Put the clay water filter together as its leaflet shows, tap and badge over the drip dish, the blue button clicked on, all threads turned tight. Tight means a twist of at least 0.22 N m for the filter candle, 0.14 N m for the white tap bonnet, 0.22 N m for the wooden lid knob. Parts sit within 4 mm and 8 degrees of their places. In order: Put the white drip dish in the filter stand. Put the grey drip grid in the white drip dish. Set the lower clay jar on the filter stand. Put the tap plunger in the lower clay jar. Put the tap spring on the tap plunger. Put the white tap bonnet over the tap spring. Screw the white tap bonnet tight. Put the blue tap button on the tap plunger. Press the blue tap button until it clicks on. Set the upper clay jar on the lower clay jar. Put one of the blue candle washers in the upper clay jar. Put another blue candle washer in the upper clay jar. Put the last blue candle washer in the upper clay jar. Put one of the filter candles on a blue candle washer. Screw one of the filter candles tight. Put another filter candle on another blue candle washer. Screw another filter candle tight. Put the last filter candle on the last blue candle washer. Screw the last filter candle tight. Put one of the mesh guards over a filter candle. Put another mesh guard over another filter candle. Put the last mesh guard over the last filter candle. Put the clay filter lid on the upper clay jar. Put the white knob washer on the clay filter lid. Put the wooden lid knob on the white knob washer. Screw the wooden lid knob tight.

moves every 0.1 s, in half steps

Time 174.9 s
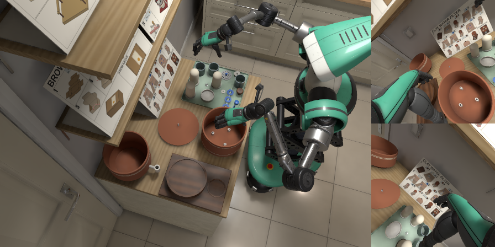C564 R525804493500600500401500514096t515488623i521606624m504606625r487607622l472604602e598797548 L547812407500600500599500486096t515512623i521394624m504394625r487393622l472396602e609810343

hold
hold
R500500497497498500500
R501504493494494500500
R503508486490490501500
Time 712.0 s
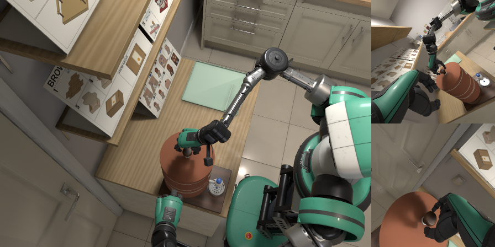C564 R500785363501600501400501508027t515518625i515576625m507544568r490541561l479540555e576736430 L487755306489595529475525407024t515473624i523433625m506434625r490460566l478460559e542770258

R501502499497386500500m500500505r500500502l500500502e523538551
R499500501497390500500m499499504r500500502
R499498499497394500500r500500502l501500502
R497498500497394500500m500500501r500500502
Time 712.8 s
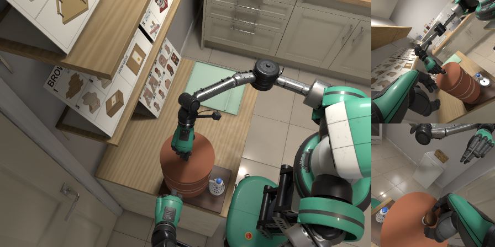C564 R499785363501600500488500401026t515518625i515575625m506543574r490541566l478540559e572752425 L487755306489595529475525407024t515473624i523433625m506434625r490460566l478460559e542770258

R500498497499410501500i500495500
R501496499501446501500t500505500i500495500
R503500500503488500500t500502500i500498500
R501500501503534500500t500509498i501494499m500500499r500500498l501500499
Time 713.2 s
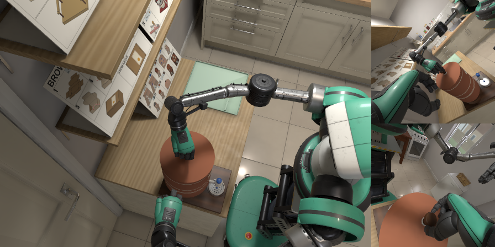C564 R500785363500600500528499404021t516521625i515570625m507543574r490540566l478540559e567749410 L487755305489595529475525407024t515473624i523433625m506434625r490460566l478460559e542770258

R500502503501568501500t500515496i501489497m500500497r500500497l501500497
R500502503501594501500t501517496i501487496r500500497e542506613
R501502501501608501500t503517496i502485496m500500497r500500497
R501500501499610501500m500500497r500500497l500500498
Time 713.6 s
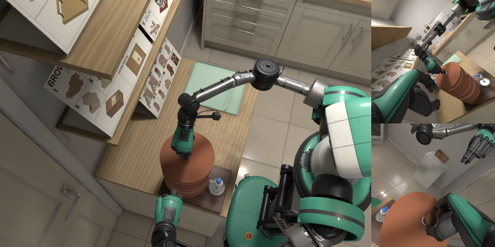C564 R499785363500600501480501402018t514523624i515569625m507544571r490540563l479540556e574750429 L487755306489595529475525407024t515473624i523433625m506434625r490460566l478460559e542770258

R500500500499608501500m500500497r500500497l501501498
R500500500500606500500m500500497r500500497l501501498e527444530
R501500501501606501500i501484496m500500497r500500497l500501498
R501500501501608501500
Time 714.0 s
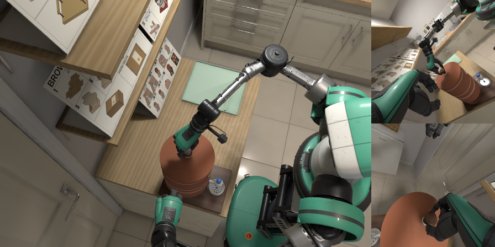C564 R499785363501600500413501450018t513524624i516569625m507544567r490540559l479541554e579741437 L487755306489595529475525407024t515473624i523433625m506434625r490460566l478460559e542771258

R500500500501612501500t504515497i501485496m500500497r500501498l500500498
R500500500501616501500
R500500500504616501500
R500498500504616501500t504515497m500501498r499501499l500501499e462474405
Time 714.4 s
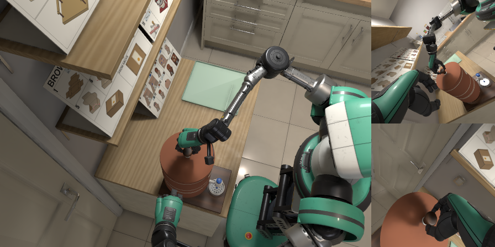C564 R500785363500600498401501517018t514524624i515570625m507544564r490541558l479541552e575734426 L487755306489595529475525407024t515473624i523433625m506434625r490460566l478460559e542770258

R500498500503616500500
R500498500503612500500
R500498500503602500500r500501499e470528402
R500498500503574500500t502507499i501493499
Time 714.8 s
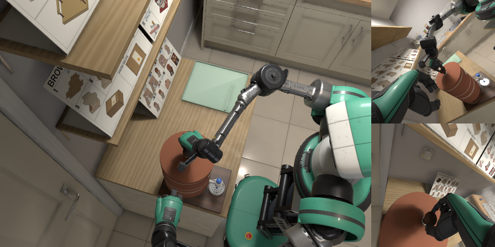C564 R500785363500600499449501586018t515524624i515569625m507545563r490542557l478542551e569734407 L487755305489595529475525407024t515473624i523433625m506434625r490460566l478460559e542770258

R500498500503538500500t500499500i501500500r500499500
R501498501503492500500t500499500i500501500r500499501
R501500501501446499500t500498500i500501500
R500500503500412500500t500498500i500501500
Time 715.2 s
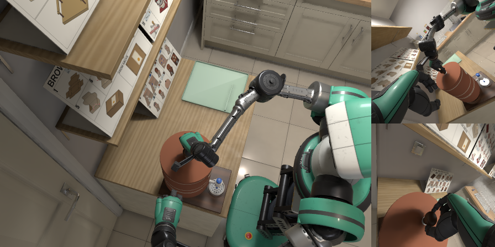C564 R499786363500600500449500586021t515522624i515572625m507545563r490541557l478542551e568736407 L487755305489595529475525407024t515473624i523433625m506434625r490460566l478460559e542770258

R500500503499394499500t500497500i500503500e528492599
R501498501499386499500t500497500i500504500
R500498500499384499500t500497500i500502500m500499503r500500502l500499501
R501500499499384501500i500501500m500499506l500498504e537524585
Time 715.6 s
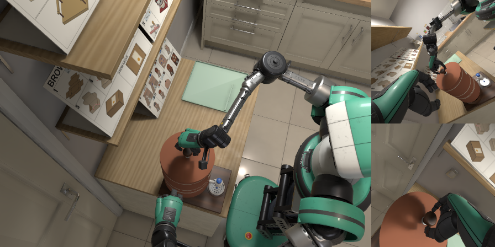C564 R500785363501600500403501526026t514518624i515575625m507544563r490541557l478541551e574736426 L487755306489595529475525407024t515473624i523433625m506434625r490460566l478460559e542770258

R500500500497384500500r500501504l500499503
R500500500497388500500m500500506r500499504l501499505
R499500501497392500500t501500500m500500506r500500503l501499504
R499500501497394500500r500500502l501499504
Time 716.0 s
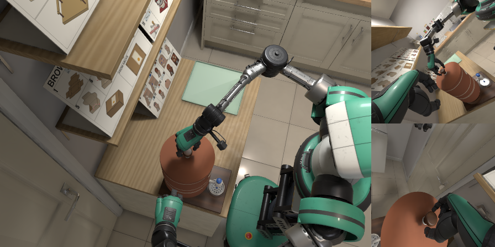C564 R500785363500600501414501450027t515518624i515575625m507543571r490540562l479539557e579744437 L487755306489595529475525407024t515473624i523433625m506434625r490460566l478460559e542770258

R497500500499394499500i500501500r500500502l500500502
R499500499499394499500r500500502l500500502
R500500497499390499500m500500501r500500502e462524434
R501500499499388501500t500504500i500496500r500500502
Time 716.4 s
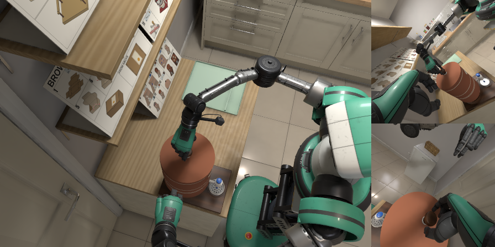C564 R499785363501600500471501404027t515518624i515576625m507543574r490541565l479539559e574752429 L487755306489595529475525407024t515473624i523433625m506434625r490460566l478460559e542770258

R500498497499396501500t500505500i500495500
R501498499500414500500t500505500i500495500
R501498499500448500500t500505500i500495500
Rt500502500i500498500
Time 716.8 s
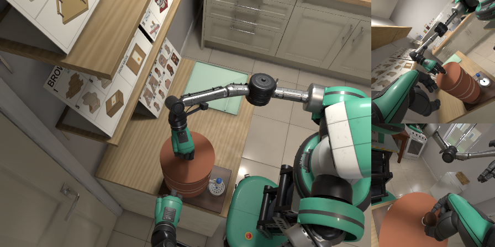C564 R500785363500600499529499404021t516521625i515570625m507543574r490540566l479539560e567750409 L487755305489595529475525407024t515473624i523433625m506434625r490460566l478460559e542770258

Rt500508498i501493498m500500498r500500498l500500498
Rt500515497i501488497m500500497r500500497l501500497
R499500501503508500500t501516496i502487496m500500497
R499500501503538500500t501516496i502485496m500500497r500500497l501501497e516506561
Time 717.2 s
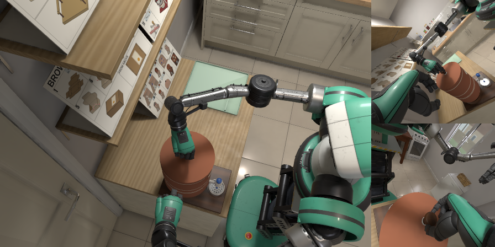C564 R500785363500600499530499405018t516523624i515569625m507544572r490540564l479539558e567750409 L487755306489595529475525407024t515473624i523433625m506434625r490460566l478460559e542770258

R500500500501570501500t501516496m500500497r500500497
R501500501500596500500m500500497l500500498
R501502504499608501500m500500497r500500497l500500498e545494605
R500500503499610501500
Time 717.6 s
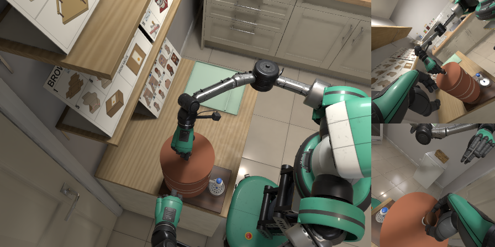C564 R499785363501600500470501405018t515523624i516569625m507544568r490540560l479540555e574751429 L487755306489595529475525407024t515473624i523433625m506434625r490460566l478460559e542770258

R501500501501608501500m500500497r500501497l500501498
R500500500501606501500
R500500500501604501500t504515497m500500497l500501498
R501500501501606501500m500501498r499501498e499446484
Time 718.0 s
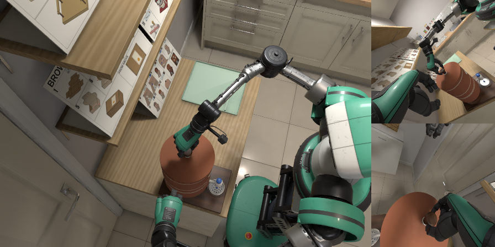C564 R499785363500600500413500450018t514523624i515569625m507544565r490541557l479541552e579743437 L487755305489595529475525407024t515473624i523433625m506434625r490460566l478460559e542770258

R501500501501612501500
R500500500501616501500
R500500500501618501500e466466421
R500498500503616500500
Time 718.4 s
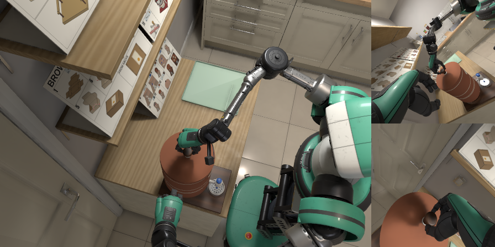C564 R500785363500600498404500526018t515523624i515569625m507545563r490542556l478541551e575735427 L487755306489595529475525407024t515473624i523433625m506434625r490460566l478460559e542770258

R500498500503616500500
R500498500503610500500
R500498500503602500500i501486497m500501499r500501500l500501499
R501498499504576499500t501507499i500493499l500501500e482526422
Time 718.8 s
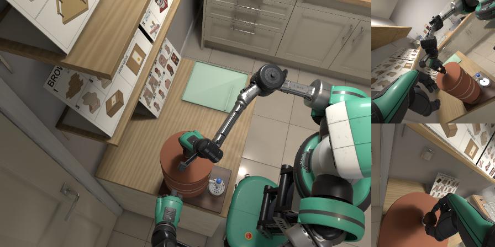C564 R500786363499600499441501581018t515523624i515569625m507545563r490542556l478541551e568735408 L487755306489595529475525407024t515473624i523433625m506434625r490460566l478460559e542770258

R501498499501540499500t501500500i501500500m500499500r500499500l500500501
R500498500501490499500t500499500i501501500m500499501r500499500l500499501
R501500501501446499500t501498500i501501500
R501500501500412500500t500497500i500501500
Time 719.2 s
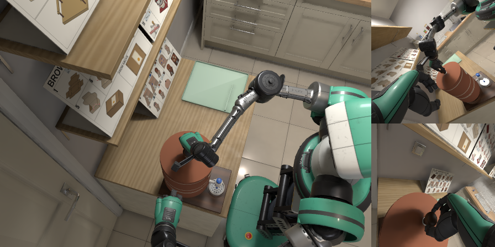C564 R499786363500600500449500586021t516522624i515571625m507544563r490541556l478541552e568737407 L487755305489595529475525407024t515473624i523433625m506434625r490460566l478460559e542770258

R501500501499394499500t500496500i500503500e528490599
R501500501499386499500
R501498501499384499500m500500502r500500502l501500501
R500500500499384499500i500501500m500499506r500499504e537522582
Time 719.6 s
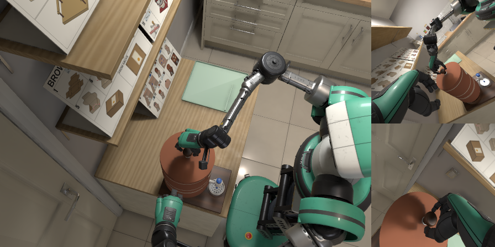C564 R500786363501600500406500535026t515518624i515574625m507544564r490541556l478541552e574737427 L487755306489595529475525407024t515473624i523433625m506434625r490460566l478460559e542770258

R500500500499384499500i500501500m500500506l501497503
R500500500497388500500i500501500m500500506r500499506l501498505
R499498501497392500500i500501500m499500505
R497498500497394500500r500500504l500500503
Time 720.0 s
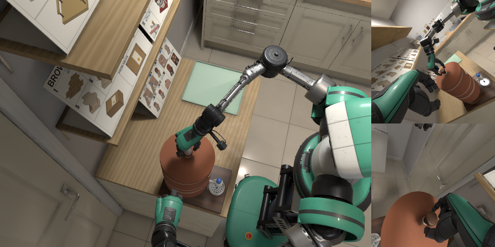C564 R500786363501600501414501450027t515518624i515575625m506544572r490540563l479539557e579744437 L487755306489595529475525407024t515473624i523433625m506434625r490460566l478460559e542770258

R499500499497394500500m500500502l500500502
R499500499497392500500m500500501r500500502
R500500500499390499500l500500501e462524434
R501500499500390500500t500504500i500496500
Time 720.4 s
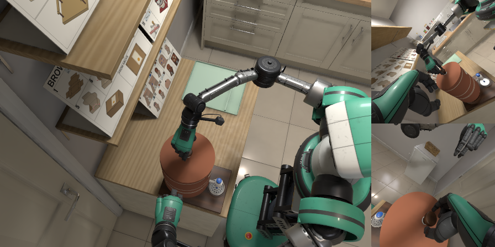C564 R499785363501600500471500404027t515518624i515575625m506544574r490540566l478539559e574752429 L487755306489595529475525407024t515473624i523433625m506434625r490460566l478460559e542770258

R500498497499396501500t500505500i500495500
R500498497499414501500t500505500l501500501
R501498499500450500500t500504500i500495500
R501498501503490500500t500502500i500498500
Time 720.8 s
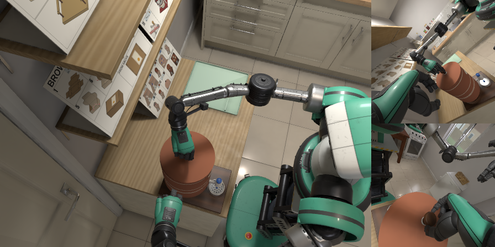C564 R499785363500600499529499404021t516521625i516570625m506543574r490540566l479539560e567751410 L487755305489595529475525407024t515473624i523433625m506434625r490460566l478460559e542770258

R500500503503536500500t500509498i501493498m500500499r500500498l500501498e516506555
R500502503503572500500t500515497i501488497m500500497r500500497l501500497
R501502504501598501500t501517496i501487496l501500497
R501500501501610501500t503517496i501486496m500500497r500500497l501500497e547492603
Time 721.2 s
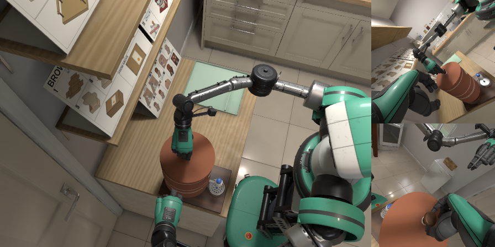C564 R499785363501600501488501401018t514523624i516569625m506544571r490540564l479539557e571752424 L487755306489595529475525407024t515473624i523433625m506434625r490460566l478460559e542770258

R501500501500612503500m500500497r500500497
R501500499500608503500t503515497i502485497m500500497l500500498
R501500499499606501500m500500497r500500497l500500498
R501500499499606501500e510444504
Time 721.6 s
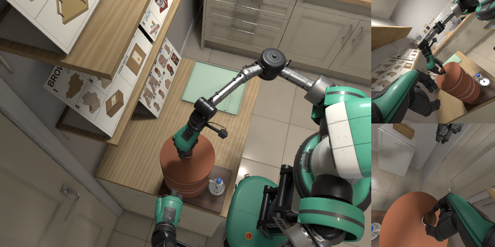C564 R499785363501600500423501436018t514523624i515569625m506544568r490540560l479539554e579746437 L487755306489595529475525407024t515473624i523433625m506434625r490460566l478460559e542770258

R500500500501608501500t504516496m500500497r500501497l500501498
R501500499501612501500
R501500499501616501500m500500497r500501498l500501498
R500500497501616501500e466470424
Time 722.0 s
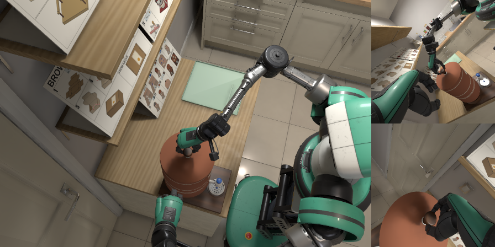C564 R500786363501600499400501508018t514523624i515569625m506544565r490541558l479540552e576737430 L487755306489595529475525407024t515473624i523433625m506434625r490460566l478460559e542770258

R499500499504616501500
R499498499504616501500t504515497m500501499r500501499l500501499
R499498499503612500500e469502395
R499498499501602501500t504514497i501487497
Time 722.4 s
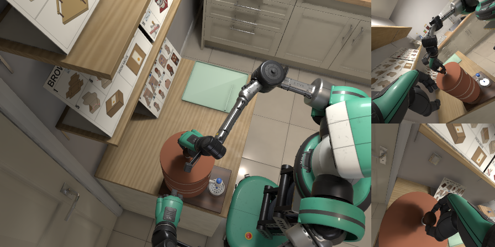C564 R500786363500600499429501571018t514523624i515569625m506544563r490541557l478541551e569735411 L487755306489595529475525407024t515473624i523433625m506434625r490460566l478460559e542770258

R500498500501572501500t501507499i500494499
R500498500501534501500t499500500i500501500m500499501r500499501l500499501
R500498500501486501500t500499500
R501500501500442500500t500498500i501501500e511486554
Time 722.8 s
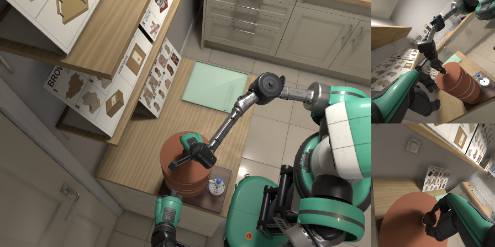C564 R500786363500600500459500591020t514522624i515571626m506544564r490541557l478541551e568736404 L487755305489595529475525407024t515473624i523433625m506434625r490460566l478460559e542770258

R500500503500410500500t500498500i500501500
R500500503500392500500t500496500i500503500
R500500500500386500500i500505500m500500504r500500502l500500503e535500600
R500500500499384499500i500504500m500500506r500501505l501499503
